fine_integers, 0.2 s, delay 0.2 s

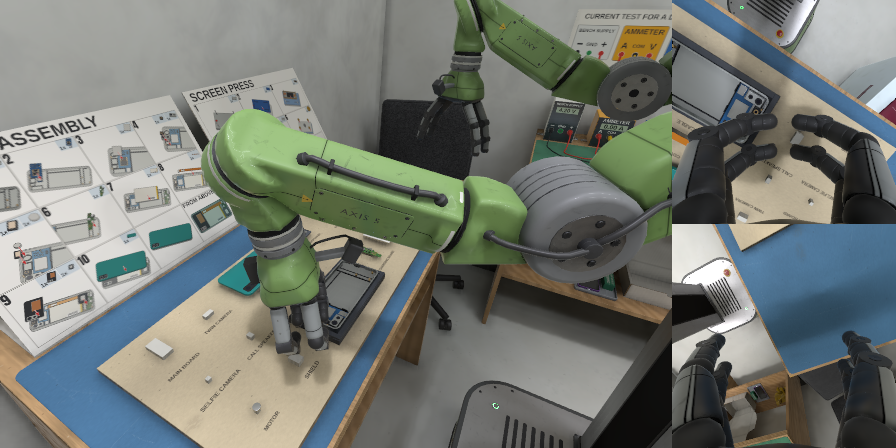R 418 -199 982, 0 2 -100, 93 -37 0, 126, tips 18 -74 147, 18 74 147, -18 74 147, -18 -74 147. L 452 349 867, -17 -10 -98, -51 86 0, 13, tips 18 15 131, 18 -14 130, -18 -15 131, -18 15 130. Base. Camera 265 616 1239, 42 -74 -53, -87 -49 0
41791,-19917,98207,-25865,-17599,-190,12610,1842,-7383,14668,1842,7365,14673,-1842,7365,14673,-1842,-7365,14673,45214,34886,86655,7789,-28449,836,1313,1842,1467,13053,1842,-1446,13045,-1842,-1461,13077,-1842,1458,13033,0,0,0

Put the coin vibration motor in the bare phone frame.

41780,-19883,98214,-25872,-17603,-175,12610,1842,-7381,14668,1842,7362,14674,-1842,7362,14674,-1842,-7362,14674,45763,40868,86548,17479,-24285,1646,1269,1842,1472,13055,1842,-1419,13106,-1842,-1471,13070,-1842,1519,13046,1,2,-1
